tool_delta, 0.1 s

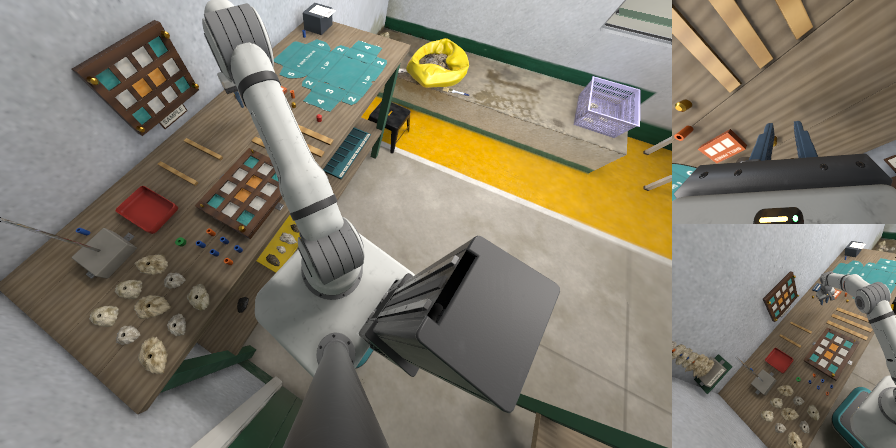R -345 589 783, -8 99 12, -86 -1 -51, 28. Base. Camera 1486, 0 91 41, 100 0 0

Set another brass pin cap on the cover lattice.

R455479515500498500500 B500500500
